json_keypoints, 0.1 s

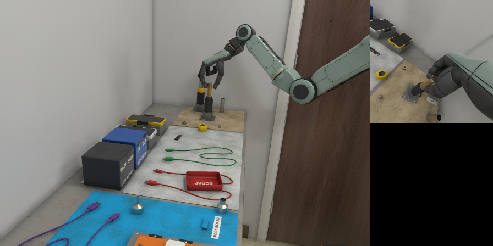R 749 -187 162, 4 0 -100, 99 12 4, 21, tips 19 37 149, 31 77 150, 7 76 150, -13 51 69. Camera 408 1090 461, 32 -88 -35, -94 -35 4
{"arm": {"points": [744.0, -187.0, 282.3, 729.0, -189.4, 161.5, 769.4, -184.4, 163.3], "thumb": [19.4, 36.7, 148.8], "index": [31.0, 76.8, 149.6], "middle": [7.5, 76.2, 149.8], "ring": [-13.4, 50.7, 68.8]}}

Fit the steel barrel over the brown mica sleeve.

{"arm": {"points": [744.0, -186.9, 282.4, 723.4, -190.1, 161.4, 775.0, -183.7, 163.6], "thumb": [19.4, 30.8, 148.8], "index": [31.1, 82.7, 149.7], "middle": [7.5, 82.1, 149.8], "ring": [-13.4, 49.7, 75.3]}}
